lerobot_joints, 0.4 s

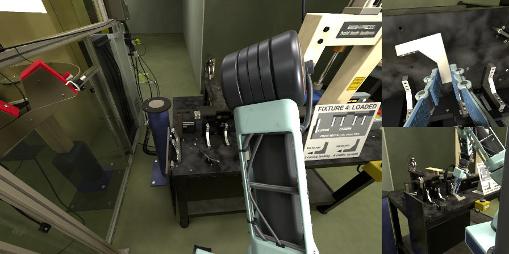R joints -38 33 -56 109 -124 -55 104, 543 31 92, 21 25 -95, -52 85 10, 20. Torso joints 264. Base. Camera 2 156 610, 74 19 -65, 25 -97 0
{"j1.pos": -38.4, "j2.pos": 33.4, "j3.pos": -55.8, "j4.pos": 108.6, "j5.pos": -123.6, "j6.pos": -55.4, "j7.pos": 103.7, "grip.pos": 15, "t1.pos": 264.1, "forward.pos": 0.0, "left.pos": 0.0, "turn_left.pos": 0.0}

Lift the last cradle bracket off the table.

{"j1.pos": -33.6, "j2.pos": 21.4, "j3.pos": -50.5, "j4.pos": 124.0, "j5.pos": -108.0, "j6.pos": -48.2, "j7.pos": 77.8, "grip.pos": 0, "t1.pos": 264.1, "forward.pos": 0.0, "left.pos": -0.2, "turn_left.pos": 0.0}
